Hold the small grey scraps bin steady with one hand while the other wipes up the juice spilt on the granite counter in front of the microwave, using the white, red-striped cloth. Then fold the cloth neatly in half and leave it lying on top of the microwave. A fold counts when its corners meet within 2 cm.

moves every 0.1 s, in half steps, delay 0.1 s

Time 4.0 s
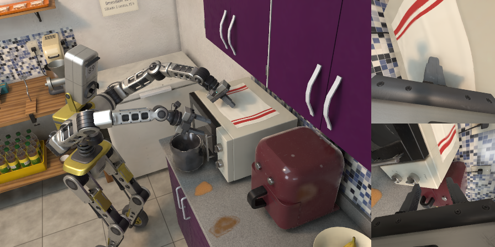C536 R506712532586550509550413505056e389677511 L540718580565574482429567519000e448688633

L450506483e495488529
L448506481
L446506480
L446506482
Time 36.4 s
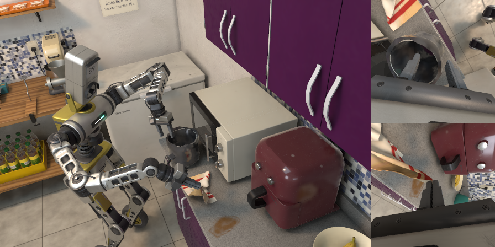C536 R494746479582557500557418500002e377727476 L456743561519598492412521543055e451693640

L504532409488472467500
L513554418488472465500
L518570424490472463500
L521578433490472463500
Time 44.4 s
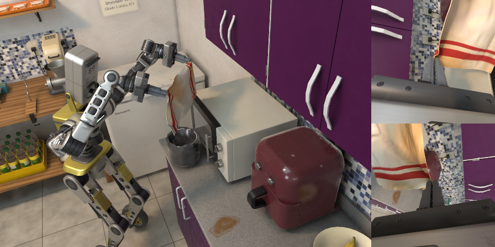C536 R469662528592538496538407499002e378685488 L494662599589525462477597510002e434687679

R496498519 L506496517
hold
hold
hold
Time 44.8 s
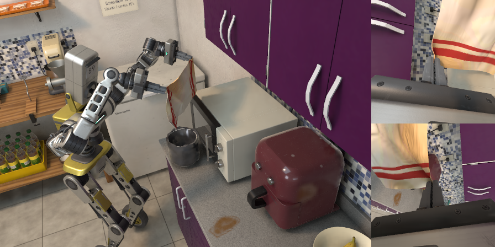C536 R468661532593537497537407499002e379684490 L495662603589524461478597510002e433690682

hold
L500500500
hold
R502500498
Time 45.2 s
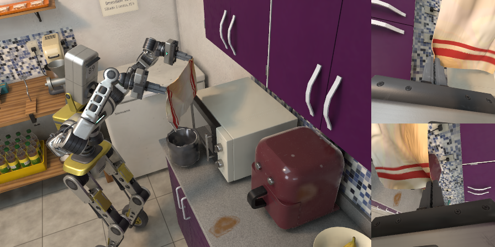C536 R468661532593537497537407499002e379684490 L495662603589524461478597510002e433690682

hold
hold
hold
hold
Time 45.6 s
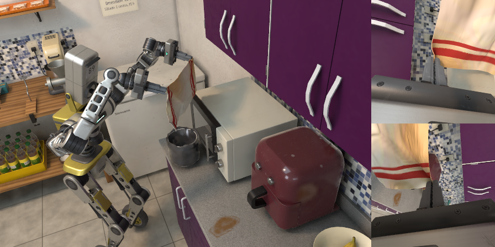C536 R468661532593537497537407499002e379684490 L495662603589524461478597510002e433690682

hold
hold
hold
hold
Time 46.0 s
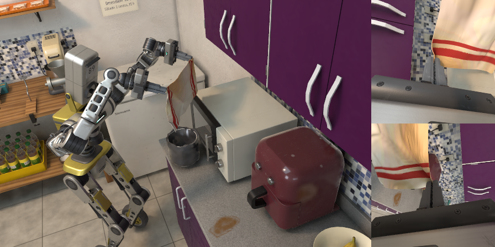C536 R468661532593537497537407499002e379684490 L495662603589524461478597510002e433690682

hold
hold
hold
hold
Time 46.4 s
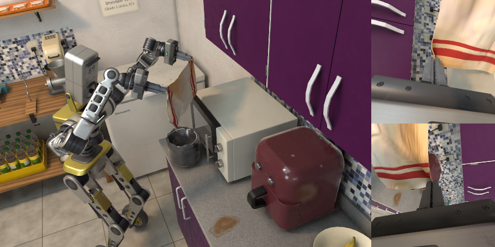C536 R468661532593537497537407499002e379684490 L495662603589524461478597510002e433690682

hold
hold
hold
hold
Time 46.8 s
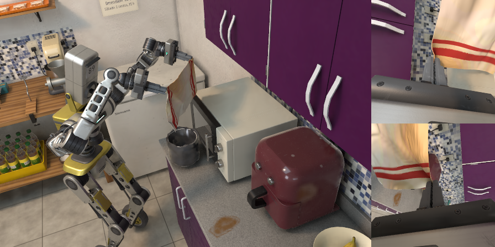C536 R468661532593537497537407499002e379684490 L495662603589524461478597510002e433690682

hold
hold
hold
hold
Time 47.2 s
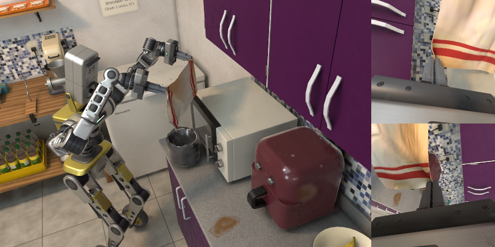C536 R468661532593537497537407499002e379684490 L495662603589524461478597510002e433690682

hold
hold
R505502513 L509502513498500498500
R512504533500498498500 L521504528498500496500
